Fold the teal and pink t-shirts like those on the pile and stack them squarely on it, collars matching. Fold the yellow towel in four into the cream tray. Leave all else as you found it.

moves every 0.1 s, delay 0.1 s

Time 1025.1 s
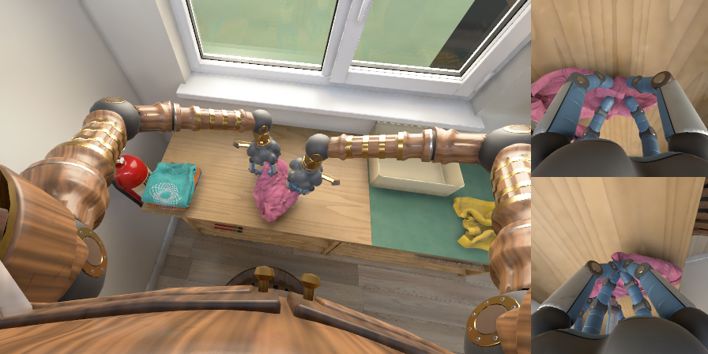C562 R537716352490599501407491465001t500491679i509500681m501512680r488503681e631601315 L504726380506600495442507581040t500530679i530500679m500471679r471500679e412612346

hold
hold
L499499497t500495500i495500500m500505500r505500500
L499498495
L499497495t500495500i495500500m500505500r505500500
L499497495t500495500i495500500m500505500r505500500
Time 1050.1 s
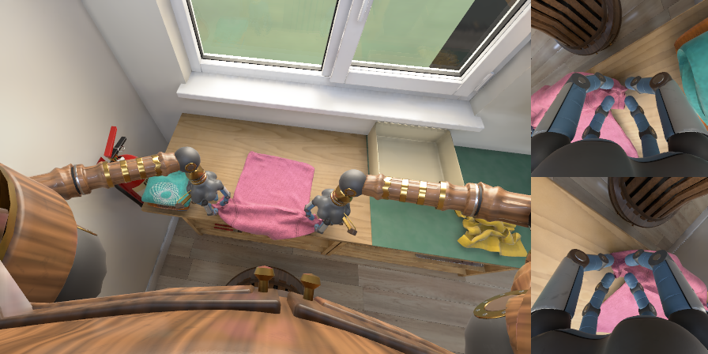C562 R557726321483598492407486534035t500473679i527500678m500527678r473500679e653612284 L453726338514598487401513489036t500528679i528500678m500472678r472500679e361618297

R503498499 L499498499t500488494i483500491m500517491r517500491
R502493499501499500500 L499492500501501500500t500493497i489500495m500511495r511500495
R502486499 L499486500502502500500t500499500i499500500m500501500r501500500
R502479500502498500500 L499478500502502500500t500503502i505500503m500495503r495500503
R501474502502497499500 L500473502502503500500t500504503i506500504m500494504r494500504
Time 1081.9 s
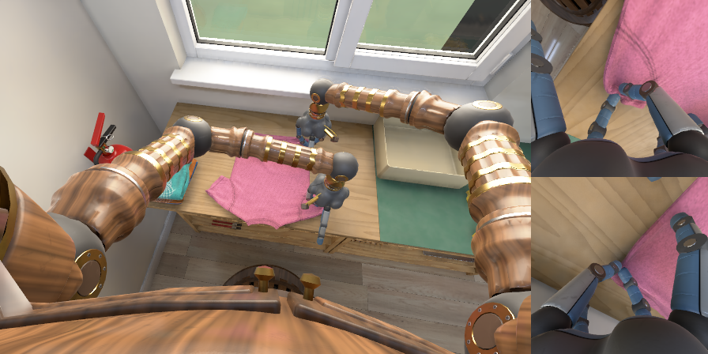C562 R551708400500600500401500516000t500492681i615500677m500510679r385500677e614597328 L557711332500600501401500516002t500512678i646500658m500490679r354500657e455625344

Lt500482489i495500505m500525482r507500506
Lt500476483i491500508m500535472r508500506
L498503499i492500507r508500506
Li492500506r508500506
Li492500506r508500505
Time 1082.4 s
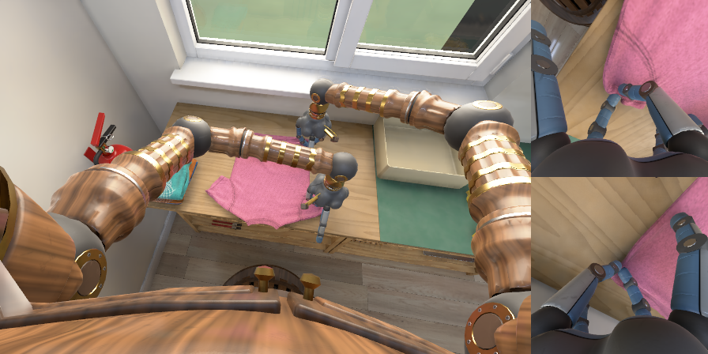C562 R551708400500600500401500516000t500492681i615500677m500510679r385500677e614597328 L557711332500600501401500516000t500510677i635500667m500490678r365500666e455625344

Lr508500505
Li498500501r508500505
Lr508500505
L497502499r509500505
R498497499500500499500 L496498498500500499500i496500502r508500504
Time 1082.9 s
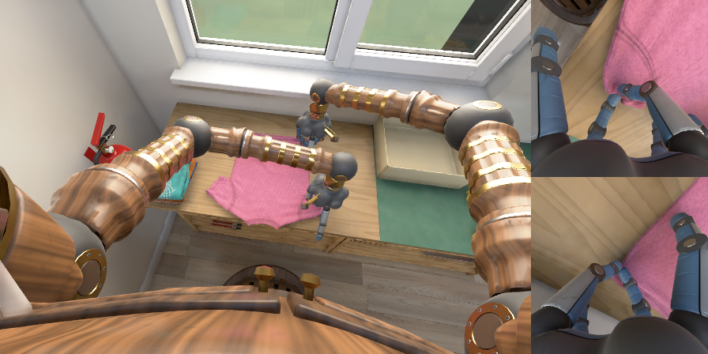C562 R551708400500600500401500516000t500492681i615500677m500510679r385500677e614597328 L557711332500600501401500516000t500510677i629500671m500490678r376500673e455625344

R497495500500500497500 L493492497499500497500i495500503r506500503
R495493501499500495500 L489484498499500495500i495500503r504500502
R493491500499500494500 L486478498499500494500i495500502e474494504
R492490500499500494500 L484476499499500494500i497500501
R492491501499500493500 L482477499499500494500i497500501
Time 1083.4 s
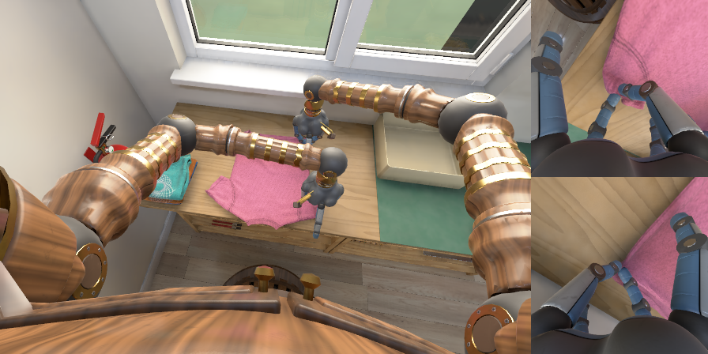C562 R549705401508600498402509516000t500492681i615500677m500510679r385500677e609594331 L551703331509600499402509516000t500510677i621500675m500490678r384500677e442624345

R491492502499500493500 L480479500499500494500i495500502
R490492501499500493500 L479481501499500494500
R489493500499500494500 L478482501498500494500i496500502
R489494501499500494500 L476484501498500494500
R489495501499500493500 L475487501499500495500
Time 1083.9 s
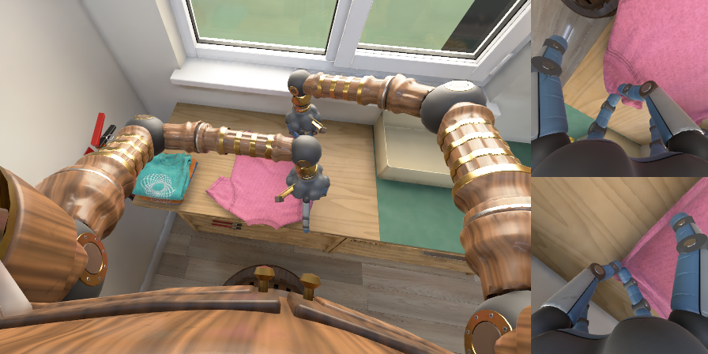C562 R545701401519598496403520515000t500492681i615500677m500510679r385500677e601591336 L541693332520598497403520515000t500510677i616500677m500490678r384500677e426623343

R488496501500500493500 L474489501499500495500
R488497501500500494500 L474491502499500494500t500477484e460495488
R489497501499500494500 L473494503499500494500
R488499501499500494500 L473497504498501494500
R488500500499500493500e466501505 L473500503498501494500
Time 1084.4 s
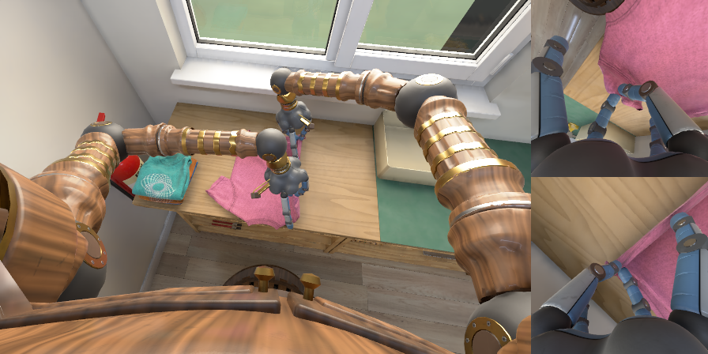C562 R538700403532595495407532515000t500492681i615500677m500510679r385500677e585591340 L526688333532595495407532515000t500510677i615500677m500490678r384500677e399621334

R488501500499500493500 L474502504499500494500
R489501500500500494500 L475504504499500494500
R490503499500500494500 L476507504499500495500
R491504500499500494500 L477510504499500495500
R490505500499499494500 L478513504499500494500
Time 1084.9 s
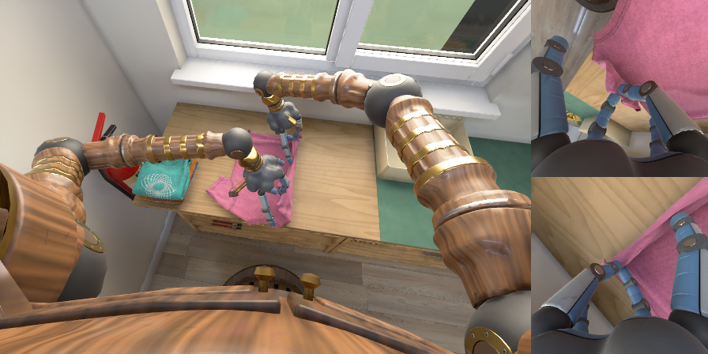C562 R532701404543590493411544515000t500492681i615500677m500510679r385500677e568593341 L512691336543590493411543515000t500510677i615500677m500490678r384500677e381621320

R491506499499499494500 L479514504499500494500
R492506499500500494500 L482516504499500494500
R493506499500500493500 L484518504499499494500
R494507499499500493500 L486519504499500494500
R495508498499500494500 L488519504499500494500
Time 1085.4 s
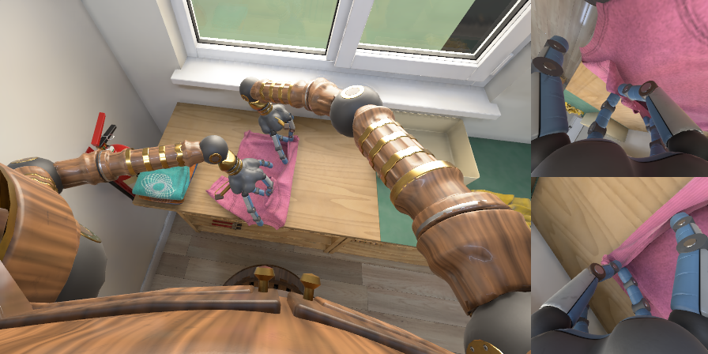C562 R528705404553584491417554513000t500492681i615500677m500510679r385500677e554597339 L503700339552585492416553514000t500510677i615500677m500490678r384500677e371621309

R497506498500500495500 L491516503499500495500
R498504497501499496500 L495511502499500497500
L499506501500500499500
L501501500
hold
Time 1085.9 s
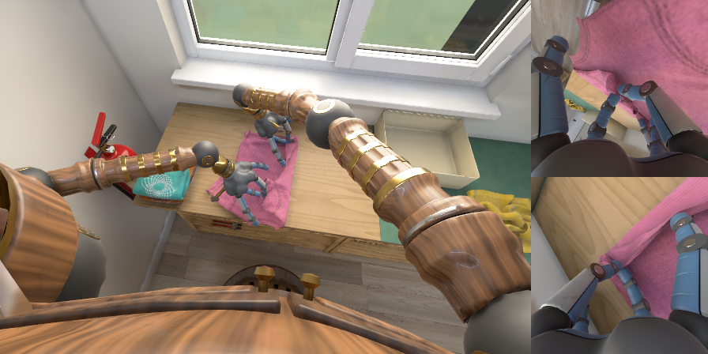C562 R527707404559581491421559513000t500492681i615500677m500510679r385500677e541602335 L500706340558581491420559513000t500510677i615500677m500490678r384500677e369622303

hold
hold
hold
R501498497
R502498497 L502500498
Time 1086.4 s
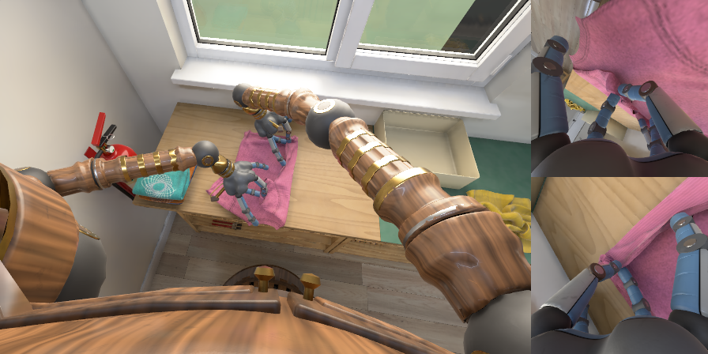C562 R527707404559581491420559513000t500492681i615500677m500510679r385500677e541602335 L500706341558581491420558513000t500510677i615500677m500490678r384500677e369622304

hold
hold
hold
R499498498500500501500 L500499499
R497498499500500502500 L499499499
R496498499500500503500 L499499499
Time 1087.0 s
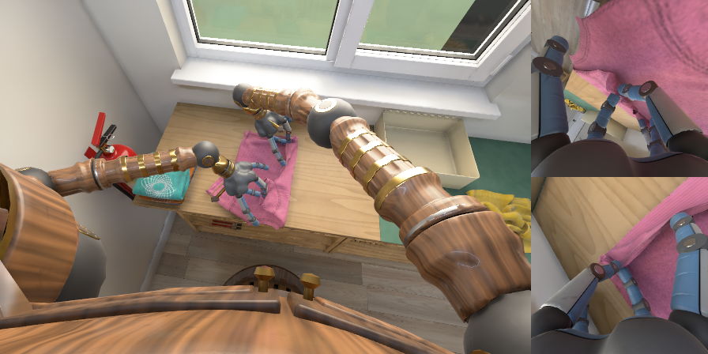C562 R526707404558581491420558513000t500492681i615500677m500510679r385500677e542602335 L500706340558581491420558513000t500510677i615500677m500490678r384500677e369622303

R496499499 L499499499
hold
R500498498501500501500
hold
hold
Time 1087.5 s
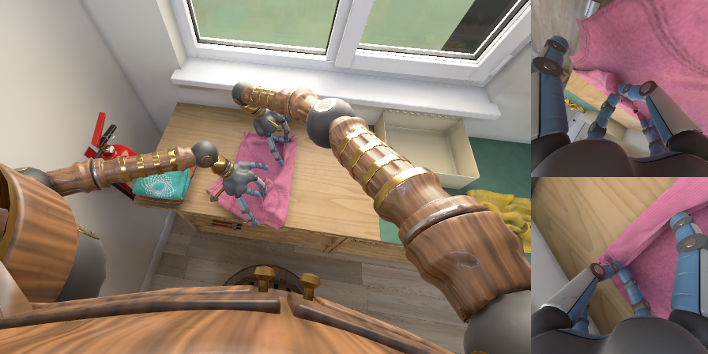C562 R525707404556583492418556513000t500492681i615500677m500510679r385500677e543601336 L500706340558581491420558513000t500510677i615500677m500490678r384500677e368622303

hold
R501499497
Rt500529479i501500500m500463471r499500500 Lt500478485i501500499m500534474
R502498498t500518486i509500495m500476481r491500496 Lt500487490i509500495m500522483r491500496
R503498498t500497495i517500491m500499494r483500491 Lt500504498i517500491m500500495r481500489
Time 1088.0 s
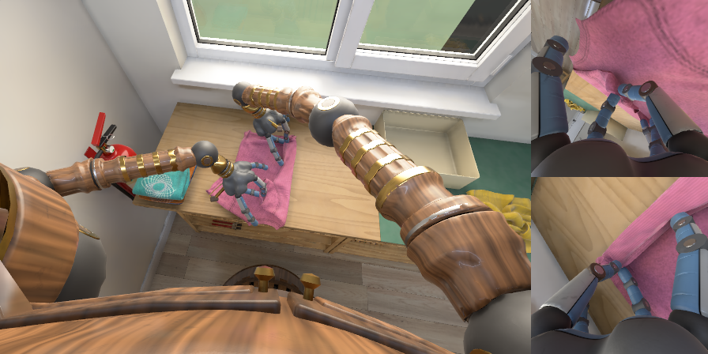C562 R525707404555583492418556513000t500492681i616500677m500509679r383500677e543601336 L500706340558581491420558513000t500510677i616500677m500490678r383500677e368622303

R503498498t500488498i522500487m500514500r478500487 L502499499t500514502i523500486m500486501r473500482
R503497498t500482500i519500487m500517502r481500487 Lt500515503i519500487m500484502
Rt500486502i512500490r487500490 Lt500511503i514500489m500485504r488500491
R502498497t500494501m500506502 Lt500503501m500494502
R502498497t500500501i503500497r495500496 L501499498
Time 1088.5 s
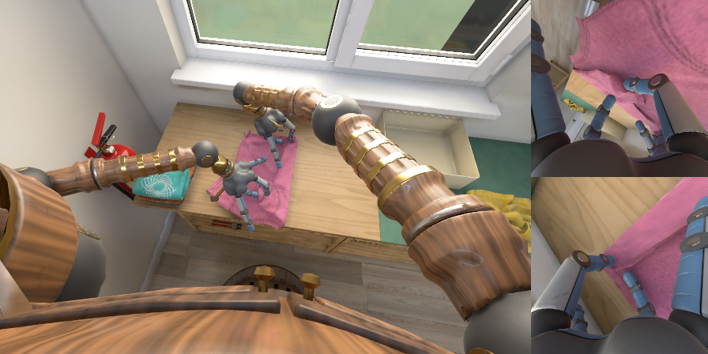C562 R525706404555583492418556513031t500474679i639500663m500525679r356500660e545601336 L500706340558581491420558513031t500525679i645500659m500475679r355500658e368622303

R503497498t500501500i503500498 Lm500501500
R503497498 L502499499
R503498497i505500496
Ri505500495r498500498
R502498498
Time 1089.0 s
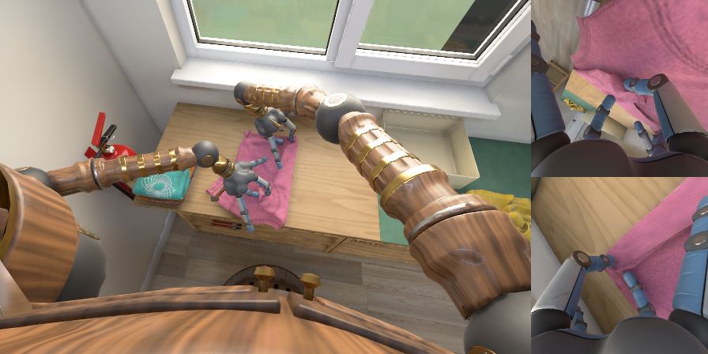C562 R526706404555583492418556513030t500475679i643500660m500525679r356500659e546600337 L500706340558581491420558513030t500525679i646500658m500475679r355500659e369622304

Ri504500497
hold
Ri504500496
Ri501500499r497500497
R502499498500500501500 L501499498500500501500
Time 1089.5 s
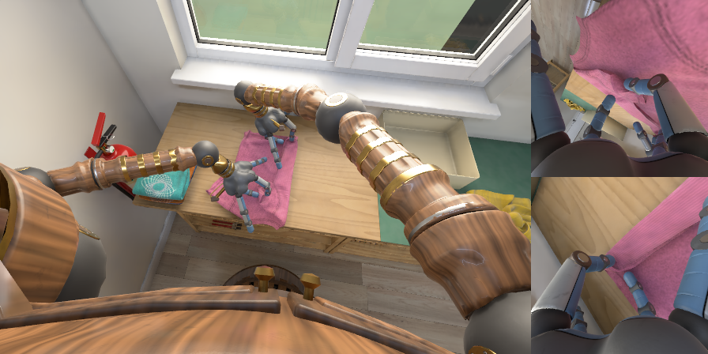C562 R526706404555583492418556513030t500475679i646500657m500525679r356500659e547600337 L500706340558581491420558513030t500525679i646500658m500475679r355500659e369622303

R502500500500500504500 L501500498501500504500
R503500501501500507500 L501501498501500507500
R504500502502500511500e527492507 L501501498502500510500
R504501503502500514500e534492507 L500502498502500513500
R504501503502501516500 L499502497503500516500
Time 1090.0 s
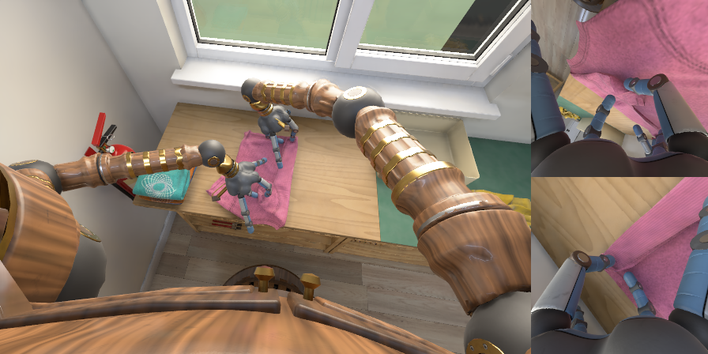C562 R527707406542590494411543514030t500475679i646500658m500525679r356500660e560596340 L499707340545589493412546514030t500525679i646500658m500475679r355500659e373621310

R503502502503501517500 L498502498503500518500
R500501503503500517500 L497500499503500518500
R496502502502500517500 L495500499503500518500
R494503501502500517500 L492501499503500518500
R493502501503500516500e527507494 L491501500503500517500
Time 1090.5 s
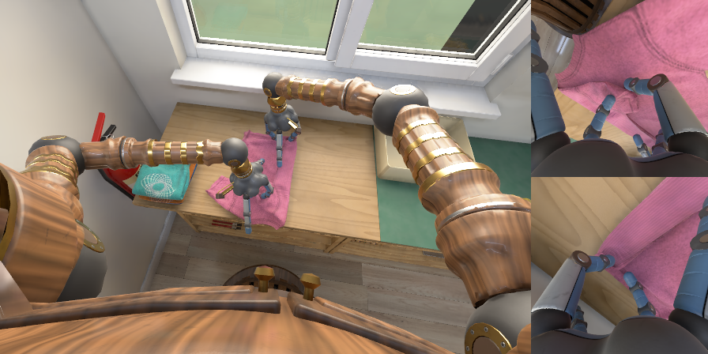C562 R524709407512599498402513516030t500475679i646500658m500525679r356500660e581598338 L495708340513599498402514516030t500525679i646500658m500475679r355500659e385618326

R493501501503500513500 L490500501502500513500
R492500501502500509500 L490500501501500509500
R492500500501500506500 L490500500501500507500
R493500500501500505500 L491500500501500506500
R495500499500500504500 L492500501501500505500
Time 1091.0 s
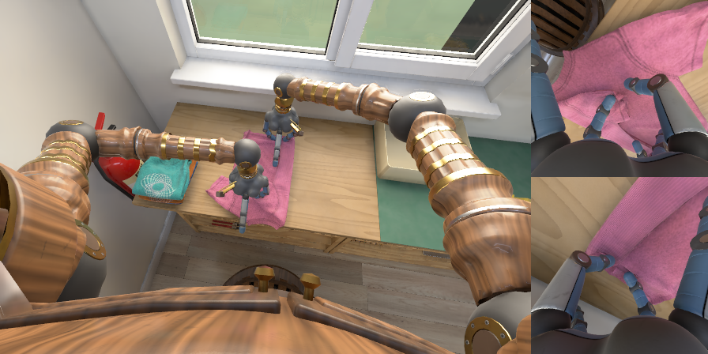C562 R519709409496600501401496516030t500475679i646500658m500525679r356500660e588600336 L489709341496600501401496516030t500525679i646500658m500475679r355500659e390615332

R497500499500500503500 L495500500501500503500
L498500499
L500499499500500501500
L500499499
hold
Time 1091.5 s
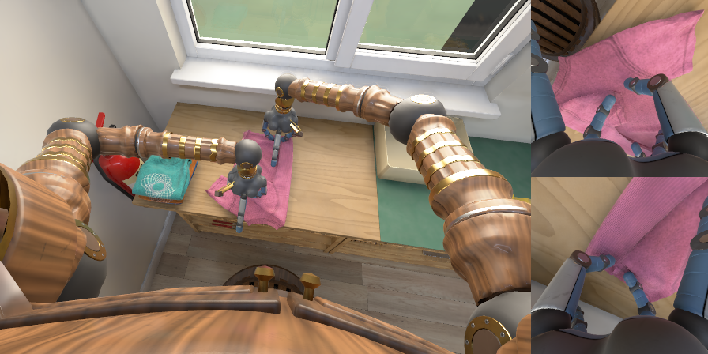C562 R518710409494600501401494516030t500475679i646500658m500525679r356500660e588601336 L487709341493600501401493516030t500525679i646500658m500475679r355500659e391615333

hold
hold
hold
R501500500
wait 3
R500493499500500499500 L500492499500500499500t500502500m500497500
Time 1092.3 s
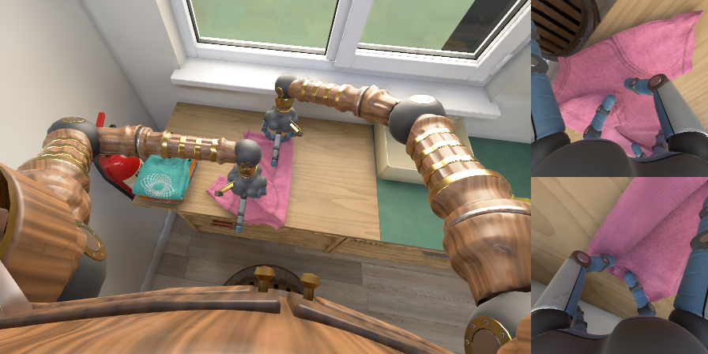C562 R518710409494600501401494516030t500475679i646500658m500525679r356500660e588601336 L487709341493600501401493515030t500525679i646500658m500475679r355500659e391615333

R499485499500500497500 L500485499500500497500t500503500
R497482499500500496500 L498481499499500495500
R495483499499500496500 L494482499499500495500
R489487500e483491505 L487486501
R482492501500500500500 L480490504
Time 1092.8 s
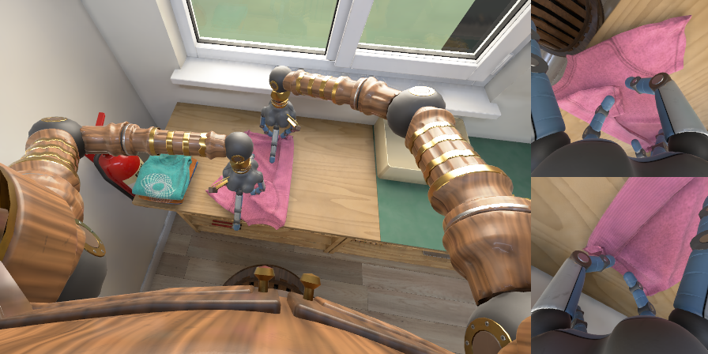C562 R516703409499600500401499516030t500475679i646500658m500525679r356500660e586597338 L485701342499600501401499516036t500528679i646500658m500472679r355500659e385612331

R477495502501500501500 L473492505
R472496502500500502500 L468494506e474482487
R470497503500500502500 L466496506e474481486
R470498503501500502500 L468498506
R472500503 L471501505
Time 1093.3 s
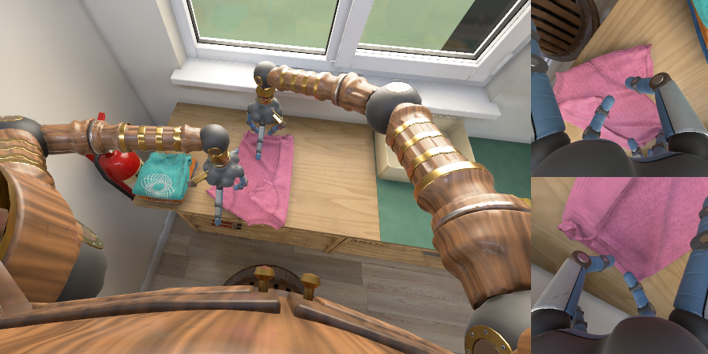C562 R501701411497600500401497516030t500475679i646500658m500525679r356500660e574596340 L468698345500600501401500516036t500528679i646500658m500472679r355500659e372603324

R473501503501500502500 L473504505
R474503502501500502500 L476507504
R477504502501500502500e469502497 L480508503
R481504501 L484507502
R487502501501500501500 L488505501500500500500
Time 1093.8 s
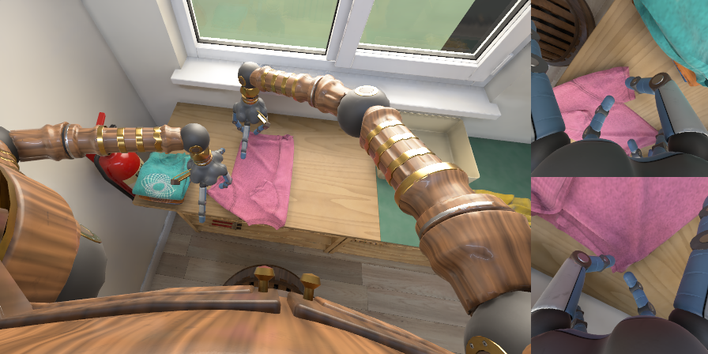C562 R486703414494600500401494516030t500475679i646500658m500525679r356500660e556598339 L454702348500600500401500516036t500528679i646500658m500472679r355500659e362598314

R493501500 L494503500
hold
hold
hold
hold
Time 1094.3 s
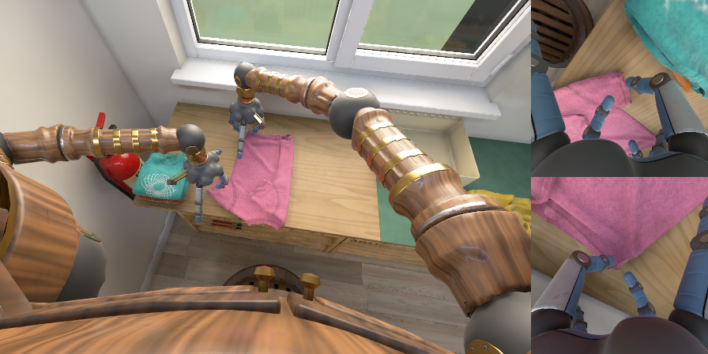C562 R484704414494600501401493516030t500475679i646500658m500525679r356500660e554598339 L452703348500600500401500516036t500528679i646500658m500472679r355500659e361598313

hold
R501498497
hold
R501498498
hold
hold
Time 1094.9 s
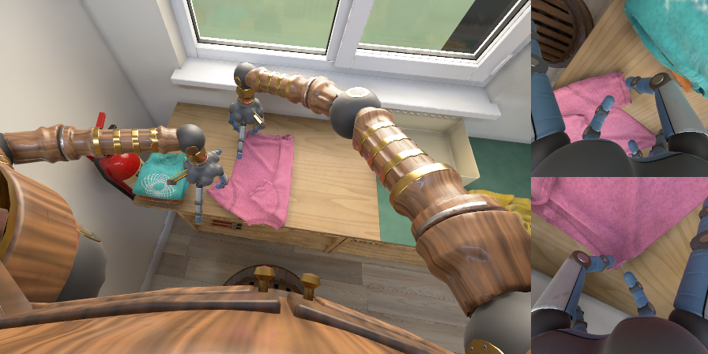C562 R484703414494600501401493516030t500475679i646500658m500525679r356500660e554598339 L452703348500600500401500516036t500528679i646500658m500472679r355500659e361598313

R501501499 L501502498
R500503499 L501505498
R499507500500500499500 L502509498
R499510500 L502512498
R500512500500500499500 L501513498
R500511500500500498500 L500512498
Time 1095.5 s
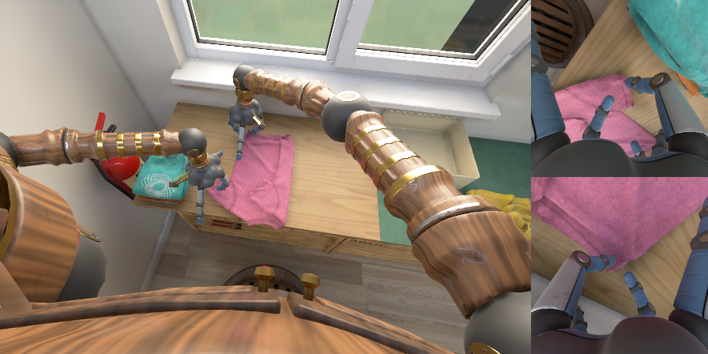C562 R483708415495600500401495516030t500475679i646500658m500525679r356500660e547601337 L453708348500600500401500516036t500528679i646500658m500472679r355500659e362601313

R500509498 L501509498
R501505498 L501506499
R502502498
L500502500
Lm500498501
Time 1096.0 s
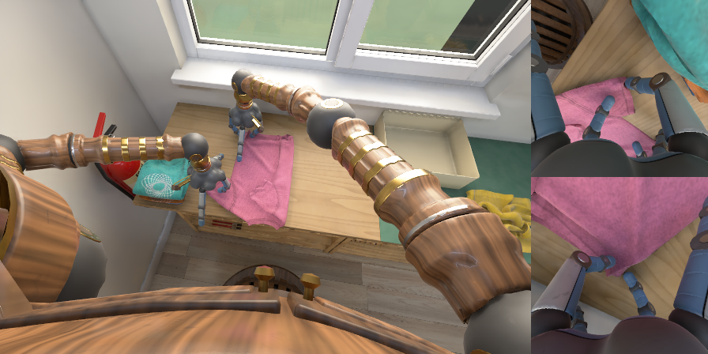C562 R483711416497600500401497516029t500477678i646500658m500525679r356500660e541602335 L453711348500600500401500516035t500528679i646500658m500474678r355500659e363603313

Rt500498501 Lt500500499
R501501498500500500500t500500501m500496499r498500498 Lt500496500m500501501
R502502498t500503501m500494500 L501502499t500495500m500503501
Lt500495500
R503501497t500503501m500495500 L502502499t500495500m500503501
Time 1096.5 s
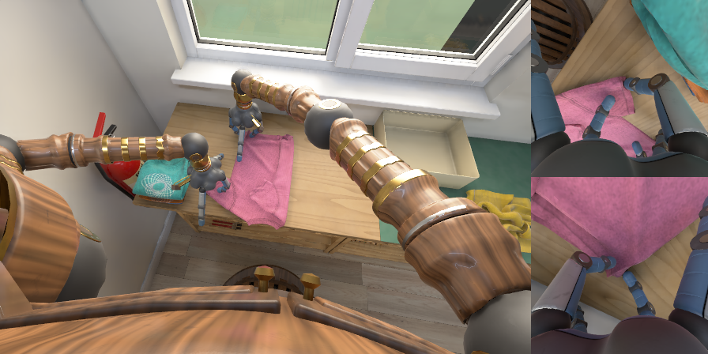C562 R483711416497600500401497516023t500479678i646500658m500522679r357500660e540602335 L453711348500600500401500516030t500525679i646500658m500476678r355500659e363603313

R503501497t500503501m500494499 L502502499t500495500m500503501
R503501497t500503501m500494499 L503502499t500495500m500503501
R503501497t500503501m500495500 L503502499t500495500m500503501
R503501497t500503501m500495500 L502502499t500495500m500503501
R503501497t500503501m500495500 L502502499t500495500m499503501
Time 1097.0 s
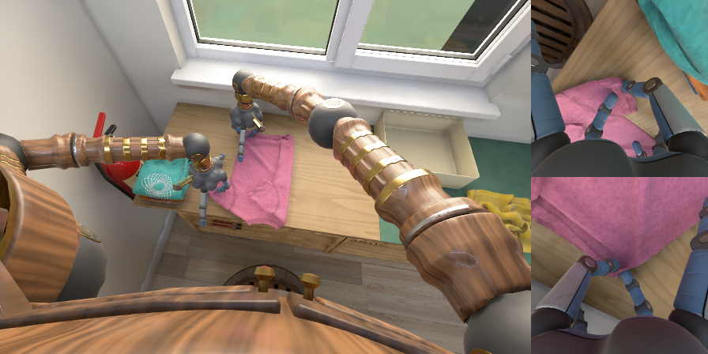C562 R484711416497600500401497516008t500487678i646500658m500515679r357500661e543602336 L454711348500600500401500516015t500517679i646500658m501482678r355500659e363604314

R503501497t500503501m500494500 L502502498t500495500m500503501
R503502497t500503501m500494500 L503502498t500495500m500503501
R503502497t500501500m500492501 L503502499t500495500m500503501
R504503497t500499499m500491499 L502502499t500495500m500503501
R505504497t500508496i499500501m500488492 L502502499t500494500m500504501
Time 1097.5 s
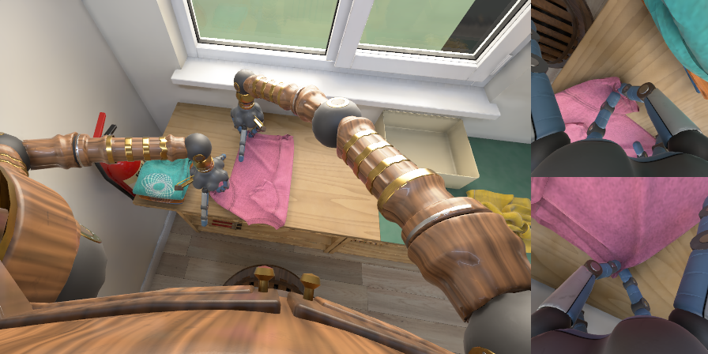C562 R485711416496600501401496516001t500488680i646500658m500509682r357500661e545602336 L455711348500600500401500516001t500509680i646500658m500489678r355500659e364604315

Rt500520489i494500505m500475481r501500500 L502503499m500501499
Rt500528483i492500506m500464469r504500503 Lt500486491i497500503m500516490r501500500
Rt500527481i492500506m500459466r507500505 Lt500475484i492500506m500531479r504500503
Ri492500506r505500504 Lt500470478m500540470r507500506
Ri492500505r503500502 L502503499i492500506r506500505
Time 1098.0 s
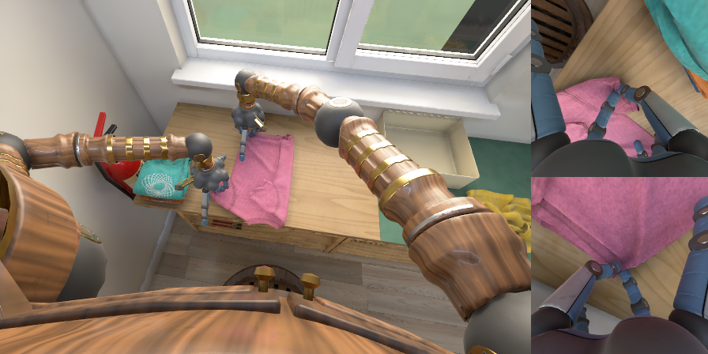C562 R486711416496600500401496516000t500492678i637500664m500511681r368500669e546602337 L456711348499600500401499516000t500508681i640500662m500489679r362500664e365604315

Ri492500505r501500501 Li492500506r505500504
Ri492500505 Li492500505r505500503
Ri492500505r502500501 Li492500505r504500503
Ri492500505 Li492500505r502500501
R504503497i492500504r502500501 L502502499i492500505
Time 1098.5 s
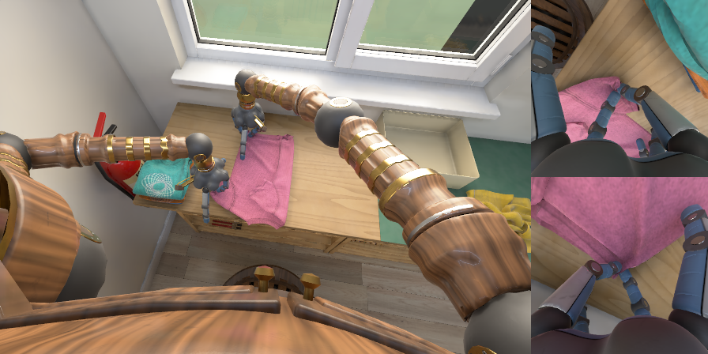C562 R486711416496600500401496516000t500492678i626500672m500511681r370500671e546602337 L456711348499600500401499516000t500508681i629500670m500489679r372500672e365604315

R504502497500500500500i492500504r504500502 L504498498500500501500i491500505
R505500497501500502500r505500503 L506492497501500503500i492500504
R507496497501500504500r505500503 L509484497501500505500i494500503
R508493497501500506500r504500502 L512477496501500506500
R506490497501500507500r502500501e524498503 L515476495501500506500i498500501r495500497
